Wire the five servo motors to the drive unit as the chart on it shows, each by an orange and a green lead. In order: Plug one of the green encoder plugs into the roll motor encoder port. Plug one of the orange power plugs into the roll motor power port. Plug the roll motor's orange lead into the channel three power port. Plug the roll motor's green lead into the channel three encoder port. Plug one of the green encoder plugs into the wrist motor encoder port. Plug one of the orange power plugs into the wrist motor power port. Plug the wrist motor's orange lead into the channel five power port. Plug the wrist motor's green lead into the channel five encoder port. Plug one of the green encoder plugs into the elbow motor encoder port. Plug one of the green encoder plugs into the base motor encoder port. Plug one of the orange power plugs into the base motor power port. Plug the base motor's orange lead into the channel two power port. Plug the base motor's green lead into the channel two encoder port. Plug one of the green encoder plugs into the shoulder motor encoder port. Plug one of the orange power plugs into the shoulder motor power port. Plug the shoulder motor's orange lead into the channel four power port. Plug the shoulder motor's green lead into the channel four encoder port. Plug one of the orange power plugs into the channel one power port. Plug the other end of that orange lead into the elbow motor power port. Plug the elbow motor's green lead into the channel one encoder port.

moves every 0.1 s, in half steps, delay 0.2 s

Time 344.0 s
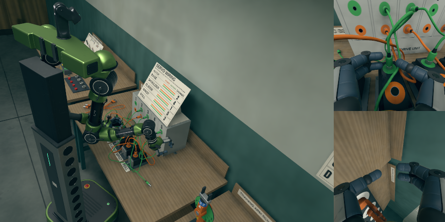C535 R533771534579557524547419536030t500476629i512522630m488523630e415751532 L445803623591513540539509408028t500523629i512478630m488478630e322749584

L482392493i500501500
L488386495t500497499
L490386501504502498500
L494392528522508504500
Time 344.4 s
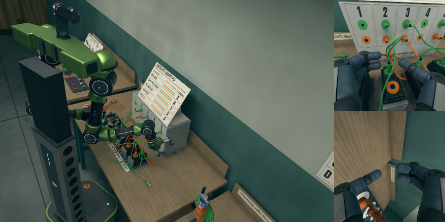C535 R533771534579557524547419536030t500476629i512522630m488523630e415751532 L439789620591513540539509408033t500526630i512476631m488476631e311745578

L496404558543516509500
L500422586559524518500
L499442602566528527500
L498456612566530533500
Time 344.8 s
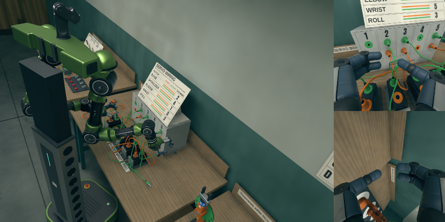C535 R533771534579556524547419536030t500476629i512522630m488523630e415751532 L438770624592511537535520408031t500525629i512477631m488477631e310743572

L496464614565530537500
L492472614563532541500
L488480613561532545500
L484494613559534546500
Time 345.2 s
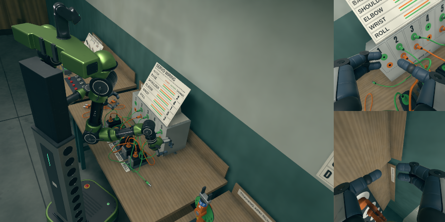C535 R533771534579557524547419536030t500476629i512522630m488523630e415751532 L438761641596515525512558420031t500525629i512477631m488477631e329749574

L482510615557534548500
L480536615554536552500
L478558615552538554500
L474582614548540556500
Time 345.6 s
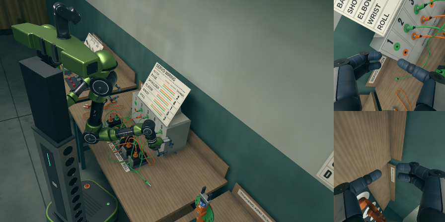C535 R533771534579557524547419536030t500476629i512522630m488523630e415751532 L435760661593533515480582446031t500525629i512477631m488477631e343753592

L472598614544542557500
L468606612540544559500
L468608610538546559500
L466608610536548561500
